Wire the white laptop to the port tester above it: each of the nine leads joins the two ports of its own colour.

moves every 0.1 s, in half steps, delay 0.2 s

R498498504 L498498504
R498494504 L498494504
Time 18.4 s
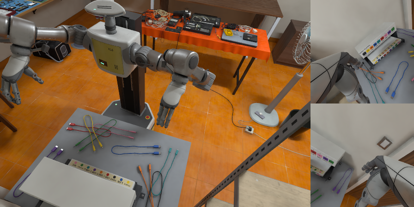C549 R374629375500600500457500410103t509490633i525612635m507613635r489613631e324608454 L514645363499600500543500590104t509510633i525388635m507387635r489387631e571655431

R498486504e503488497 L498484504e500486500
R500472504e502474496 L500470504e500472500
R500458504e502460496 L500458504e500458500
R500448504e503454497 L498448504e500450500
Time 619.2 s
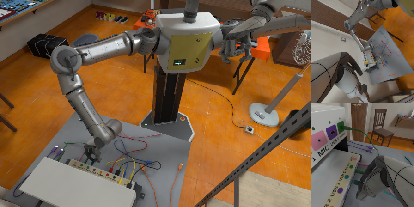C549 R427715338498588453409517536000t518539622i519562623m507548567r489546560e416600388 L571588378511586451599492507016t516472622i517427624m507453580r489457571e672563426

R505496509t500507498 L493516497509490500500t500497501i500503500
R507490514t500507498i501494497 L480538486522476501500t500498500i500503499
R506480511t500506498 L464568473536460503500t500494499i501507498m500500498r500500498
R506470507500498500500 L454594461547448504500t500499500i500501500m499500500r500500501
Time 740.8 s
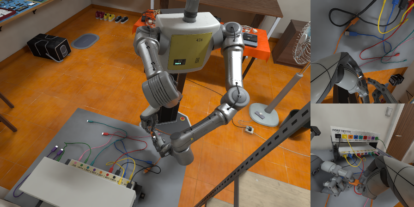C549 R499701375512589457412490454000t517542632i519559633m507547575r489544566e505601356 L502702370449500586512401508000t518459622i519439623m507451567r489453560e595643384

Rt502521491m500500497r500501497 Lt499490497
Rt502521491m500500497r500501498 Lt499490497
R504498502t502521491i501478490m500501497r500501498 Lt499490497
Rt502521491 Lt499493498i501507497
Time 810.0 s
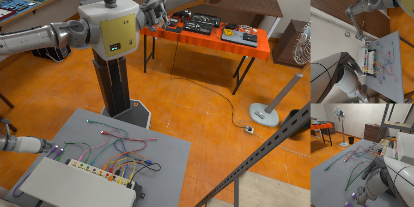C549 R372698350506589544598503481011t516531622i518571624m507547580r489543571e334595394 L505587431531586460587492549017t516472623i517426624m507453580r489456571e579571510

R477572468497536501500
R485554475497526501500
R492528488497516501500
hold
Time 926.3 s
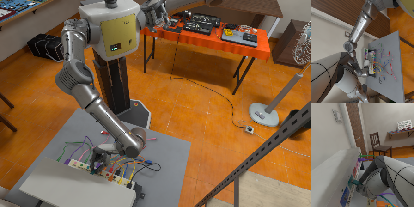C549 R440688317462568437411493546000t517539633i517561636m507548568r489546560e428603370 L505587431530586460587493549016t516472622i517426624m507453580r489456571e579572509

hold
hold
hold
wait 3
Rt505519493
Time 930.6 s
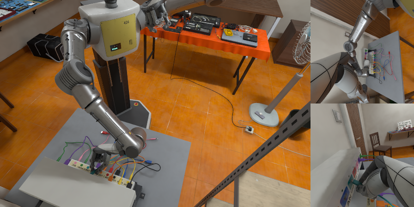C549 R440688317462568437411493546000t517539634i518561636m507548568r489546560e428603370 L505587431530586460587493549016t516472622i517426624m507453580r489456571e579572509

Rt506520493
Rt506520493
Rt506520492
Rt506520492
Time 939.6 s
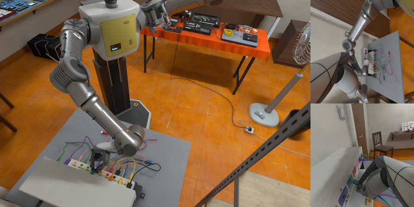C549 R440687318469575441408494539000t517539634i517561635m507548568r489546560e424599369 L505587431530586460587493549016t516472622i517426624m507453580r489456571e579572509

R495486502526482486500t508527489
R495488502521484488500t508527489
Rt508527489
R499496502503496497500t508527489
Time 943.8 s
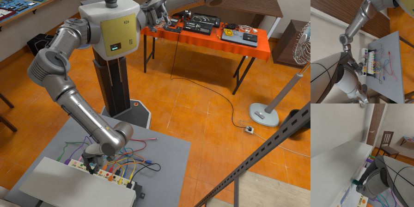C549 R438685315490591460402499521000t517539634i517561635m507548568r489546560e411593368 L506587431530586459587493549016t516472622i517426624m507453580r489456571e579572509

Rt503526489
Rt503526489
R493500490t503526489
R495500496t503526489
R496500498t503526489
R497500501t503526489
R498500504t503526489
R498500505t503526489
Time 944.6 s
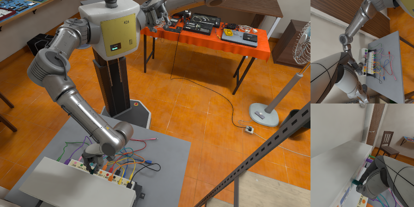C549 R438685316490591460402499521000t517539634i517561636m507548568r489546560e410593368 L506587431530586459587493549016t516472622i517426624m507453580r489456571e579572509

R499500506t503526489
Rt503526489
Rt503526489
Rt503526489
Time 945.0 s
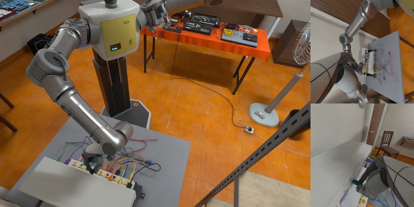C549 R438685316490591459402499521000t517539634i517561636m507548568r489546560e410592368 L505587430530586460587493549016t516472622i517426624m507453580r489456571e579572509

Rt503526489
Rt502518494i504481493
Rt501504499i501495499
R499498502t500499500i499500500
Ri499500500
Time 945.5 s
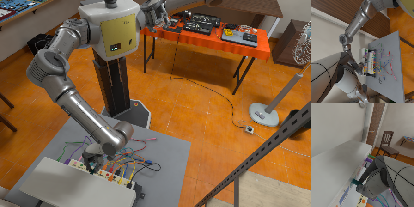C549 R438685316490591460402499521000t517539634i519562636m507548568r489546560e410592368 L505587431530586460587493549016t516472622i517426624m507453580r489456571e579572509

R499492502t500499499i499500499
R501474507500502500500i500500499
R504456520498504499500t500497500i499503499
R511448549498512499500
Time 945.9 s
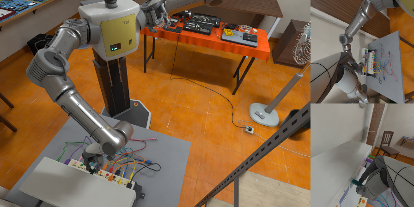C549 R438684316490591460402499521003t516536634i517563636m507548568r489546560e410592368 L505587431530586460587493549016t516472622i517426624m507453580r489456571e579572509

R514454579500520500500t500499501i499503500m500500502r500498504
R521466604500526500500m500499507r500497507
R522480605500526500500m500499505r500497507
R516490567500518500500m500499508r500499506e518494504
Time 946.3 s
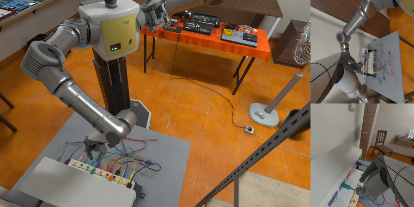C549 R441675327487591460405500531006t516534634i517566635m507548569r489545562e409586369 L505587431530586460587493549016t516472622i517426624m507453580r489456571e579572509

Rr500500504
R498500504502502501500m500500505r500501503
Rt500499500
Rm499501502
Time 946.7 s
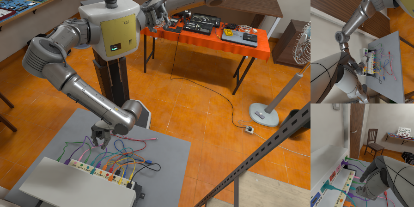C549 R443674339483590461408500540005t516535634i517567635m507546578r489543570e410584370 L506587431530586460587493549016t516472622i517426624m507453580r489456571e579572509

hold
Rt500498500i500504501
Rt498487502i499516503
Rt495471502i499532502
Rt494463499i500537498
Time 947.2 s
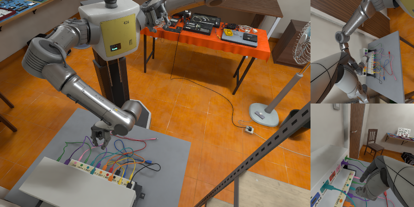C549 R443674339482591462409499540007t516534634i517568636m506547580r489544571e410584370 L505587431530586460587493549016t516472622i517426624m507453580r489456571e579572509

Rt496470496i501527495
hold
hold
hold
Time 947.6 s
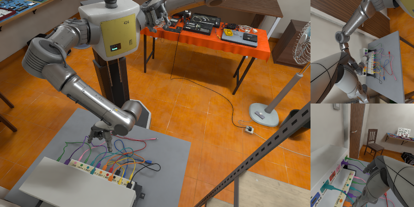C549 R443674339482591462409499540064t510497635i516607636m506548580r489544571e410584370 L505587431530586460587493549016t516472622i517426624m507453580r489456571e579572509

R506502545500524500500t500502501i499502500
R509506586498550499500t501507501i499499500
R506514593498566499500t502511501i500495500
R498522576498570499500t502511500i500491500
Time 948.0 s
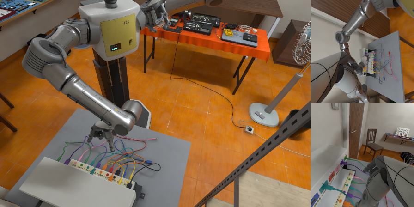C549 R443674341480591463411500545071t509490633i516608636m506548580r489544571e410584370 L505587431530586460587493549016t516472622i517426624m507453580r489456571e579572509

R494526566498570499500t501510500i500490500
R493526563500570500500t502509496i500490497
R493530563501572498500t502510493i500490494
R496538562499572497500t502510490i500491491e468532492
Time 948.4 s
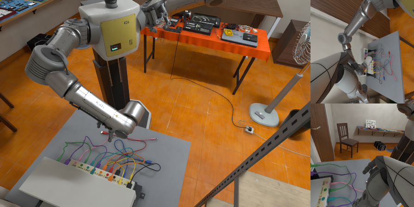C549 R443678358465590473441501581053t511504634i516599636m506548580r489544571e409590368 L506587431530586460587493549016t516472622i517426624m507453580r489456571e579572509

R498556561498570499500t502509492i500491491
R500574557498570499500t502509495i501491494
R502592554500568500500t502508498i501491498
R503598547500562500500i501490500
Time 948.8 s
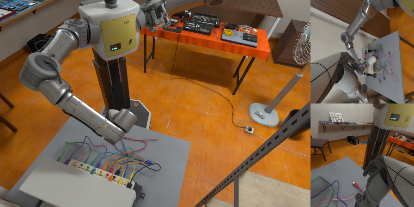C549 R443686371457590492487503599032t514518624i516584626m506548580r489544571e402597367 L505587431530586459587493549016t516472622i517426624m507453580r489456571e579572509

R502596534499544497500t501503500i501495500
R501588522499528497500t500503500i500495500
R500570513499514497500t501504500
R498550508i500498500
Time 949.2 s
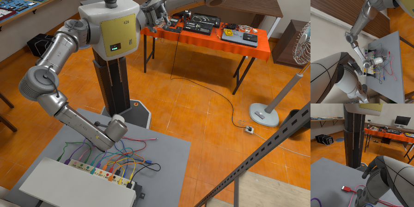C549 R443705381456589510528503596019t516525622i518574624m506547580r489544571e396610366 L505587430530586460587493549016t516472622i517426624m507453580r489456571e579572509

R501526503i501497499
R499510502t500506499i501491497m500500498r500500498
Rt500501500i500499500m500500501r501500500
Rm500500501r500500501
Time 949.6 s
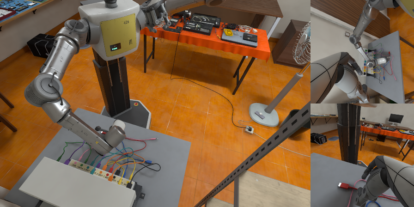C549 R443717382458590512534503594014t516529622i518571624m506547580r489544571e397617366 L505587431530586460587493549016t516472622i517426624m507453580r489456571e579572509

R497498503t500499501
R479508508500498500500
R458522514500494500500
R445536519500492500500
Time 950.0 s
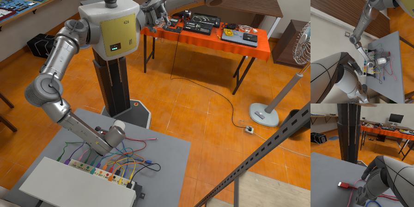C549 R443717382458590512534503594012t516530622i518570624m506547580r489544571e396618366 L505587431530586460587493549016t516472622i517426624m507453580r489456571e579572509

R445542519500492500500
R464542512500494500500
R486534507
R499518502
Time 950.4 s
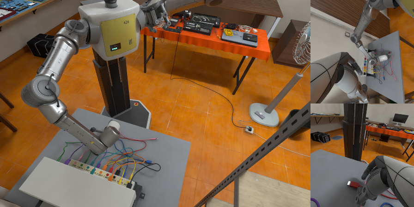C549 R433724385458590510530503595011t516531623i518570624m506547580r489544571e392620366 L505587431530586460587493549016t516472622i517426624m507453580r489456571e579572509

R501504503
Ri499501500
hold
Rt500502500i499499501
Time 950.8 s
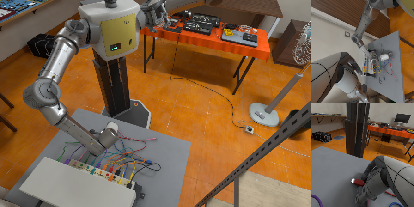C549 R432728386457590510529503596011t516531622i518570623m506547580r489544571e392623367 L505587431530586460587493549016t516472622i517426624m507453580r489456571e579572509

R501502503t501505500i500496501 Lt500497499i500503499m500500499
Lt500499500i500501500m499500500
Rt501505500i501496501
R500502500t501505500i501496500
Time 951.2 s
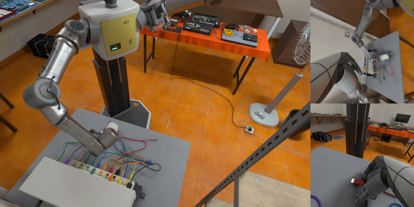C549 R432728386457590510528503596007t517534622i518568623m506547580r489544571e392623367 L505587431530586460587493549014t516471622i518428623m507453580r489456571e579572509

Rt500501500i499500500
Rt501507497i501493497m500500499r500500499 Lm501500500
R499494502t501515494i502486493m500500496r500500497
R499484502t502520492i504480490
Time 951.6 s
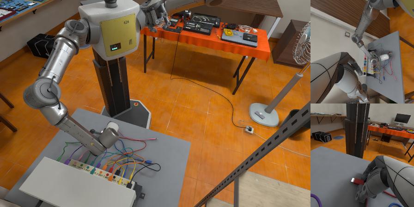C549 R432728386457590510528503596003t517537622i519566623m506547580r489544571e392623367 L505587431530586460587493549015t516471622i518427624m506453580r489456571e579572509

R499464502500494500500t501517494i503484492m500500497r500500497e506474496
R498446505500484500500t501512496i502489495m500500497r500500497
R497424507500464500500t500508497i501492497m500500497r500500497
R495412511499446502500t501511496i502490496m500500497r500501497
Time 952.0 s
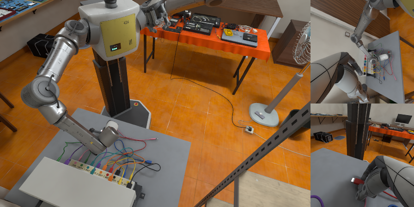C549 R432724386457590509526503597001t518538622i519564623m507547576r489544568e392621366 L505587430530586460587493549015t516471622i518427624m507453580r489456571e579572509

R496418514499436502500t501513495i502488494m500500497r500501497
R500434515499432502500t501515494i502486493m500500497r500501497
R503456517501430503500t502517494i503484492m500500497r500501497
R505474518501430503500t502519493i504482491m500501497e569474503 L497502501502498501500
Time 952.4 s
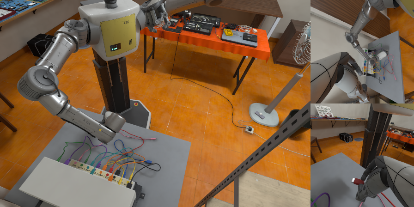C549 R431708387458590491488504599001t518538622i519564623m507547571r489545564e396608366 L505587431530586460587493549015t516471622i518427624m507453580r489456571e579572509

R504484520501432503500t502520492i504481490r500501498e570480506 L493516492509490504500
R504488520499432502500t502519492e571482508 L488538479517478510500
R505490518499430502500t502519492m500501499 L479568460532462517500
R505488518499430502500t502520491 L472592445542446524500
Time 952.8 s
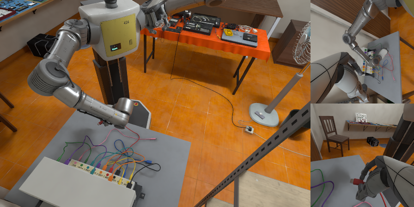C549 R432703389466590472443504582001t518539622i520564623m507548568r489546561e407601366 L505590430530589465585492552015t516471622i518427624m507453580r489456571e578572507

R503490517501432503500t502520491i504482490 L468610435549438527500
R504490515502434501500t502520491 L467618432553434529500
R504492515501434503500t502520491 L469622433553434529500
R507494514501434503500t502520491 L470624436553432529500
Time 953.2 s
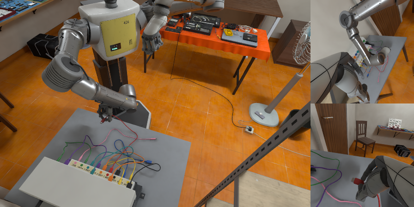C549 R434701392483590459410503544002t518538622i519564623m507549567r489546560e420598369 L499610419520598505562484577015t516471622i518427624m507453580r489456571e573575492

R512498512500434504500t502520491 L474624437553432529500e467566423
R514500508499434506500t502520491 L474626437553432529500e466574430
R515502507498436505500t502520491 L474628437552438526500e461582432
R515502507498436505500t502520492 L473630439554446522500
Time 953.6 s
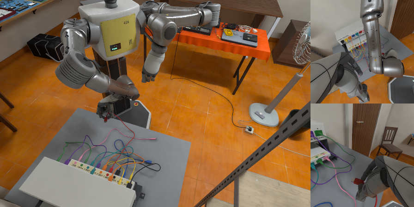C549 R437701394502590456400501498002t518538622i519564623m507549567r489546560e431596372 L492635407488588545527459587015t516471622i518427624m507453580r489456571e566586474

R515502507498436505500t502520492e559500529 L469628442553454520500
R515502505497436507500t502520491e557498528 L464630444552458517500
R515504505495436506500t502520491e554504527 L456628451552462517500
R514502504496440505500t502520491e545508527 L447626462552462517500
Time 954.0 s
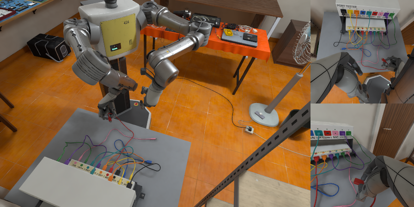C549 R440702395519590460412497453002t518538622i519564623m507549567r489546560e443596377 L485660395455561565506429570015t516471622i518427624m507453580r489456571e556603460

R511502505497452503500t502520491 L434624476553462518500
R506500505497468501500t502520491 L424618487552462517500
R503500503497484501500t501517493i503484492 L417608504550464516500
R501498503t501512496i502489495r500501499 L417590513544468514500
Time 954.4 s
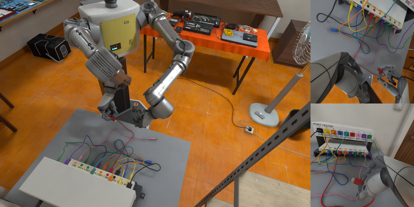C549 R444703395530590467437493423002t518538622i519564623m507549567r489546560e453597382 L472684387432528568501408539015t516471622i518427624m507453580r489456571e538624448

Rt500508497i501492497 L434562518533476511500
Rt500508497 L458536516521484507500
Rt500508497 L480516511
Rt500509497r500500501 L493504506502496501500
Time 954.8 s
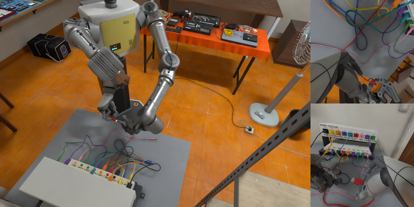C549 R444703395531589468440493420003t518538622i519565623m507549567r489547559e454598383 L456700389418502557505401511015t516471622i518427624m507453580r489456571e521641445

hold
hold
hold
hold
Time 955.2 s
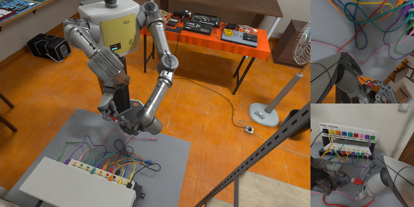C549 R444703395531589468440492420003t518538622i519565623m507549567r489547560e454598383 L455702389416499554506401509015t516471622i518427624m507453580r489456571e520644446

L502496505
Rt500509497
Rt500509497 L502496505
Rt500509497
Rt500509497
Rt500509497
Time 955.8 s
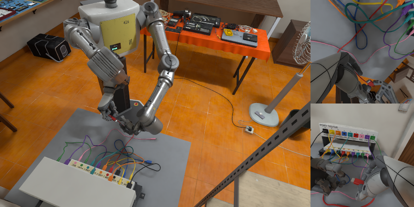C549 R444703395531589468440492420003t518538622i519565623m507549567r489547560e454598383 L455701389416500554506401509015t516471622i518427624m507453580r489456571e520644446

Rt500509497 L490498508503504497500t500497500i500503500
Rt500509497 L470498517509510495500t501495500i501505500
Rt500509497 L459498523511510496500
Rt500509497 L462498526t501495499i501505499m500500499e482498492
Rt500509497 L474498523t500499500i500501500m499500500e503500497
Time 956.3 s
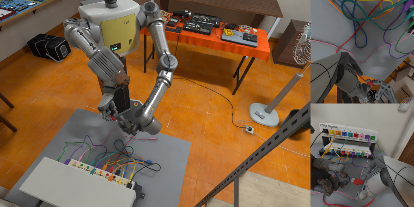C549 R444703395531589468440492420003t518538622i519565623m507549567r489547560e454598383 L453701390418499557505400506011t517469622i518430624m507453580r489456571e517643445

Rt500509497 L485498518t500495499i500505498r500500499
Rt500509497 L491498511t500501501i500499501m500500501r500500501
Rt500509497 Lr500500501
Rt500509497
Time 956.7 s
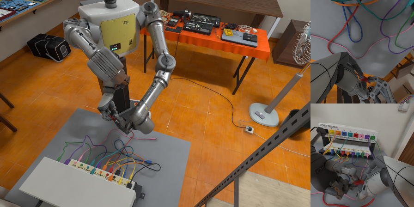C549 R444703395531589468440492420003t518538622i519565623m507549567r489547560e454598383 L446702394419498559504400503005t517465622i519434623m506453580r489456571e517643445

Rt500509497 Lt500501500
Rt500509497
Rt500509497 L503496503t501496500i500504500
Rt500509497 L505496504t501495500i500506500
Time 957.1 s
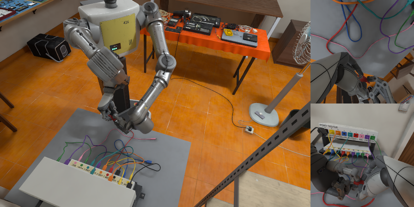C549 R444703395531589468440493420003t518538622i519565623m507549567r489547560e454598383 L446702394419498559504400503007t517466622i519432624m507453580r489456572e517644445

Rt500509497 Lt501495500i500506500
Rt500509497 Lt501495500i501506500
Rt500509497 Lt501495500i500501499
Rt500509497 Lt500498499i500503498r500500499
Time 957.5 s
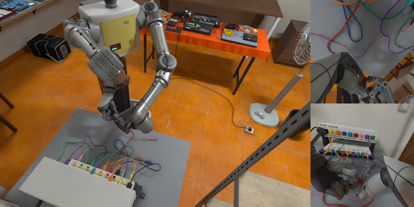C549 R444703395531589468440492420003t518538622i519565623m507549567r489547560e454598383 L446701394419498559504400503000t518461622i519437625m507453580r489456572e517643445

Rt500509497 Lt500495498i501508496m500500498r500500498
Rt500509497 Lt500491496i502512494m500500496r500500497
Rt500509497 Lt501490496i502512494r500500497
Rt500509497 Lt501489496m500500497r500500497
